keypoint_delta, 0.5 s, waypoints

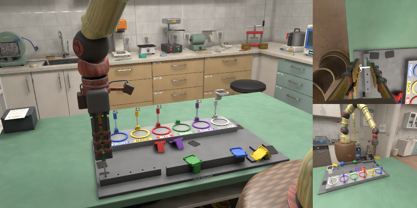R -156 353 643, -1 100 5, -27 -5 96, 27. Base. Camera 483, -1 34 94, 100 3 0

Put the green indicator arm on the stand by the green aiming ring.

R500484499497499508501500494 B500500500
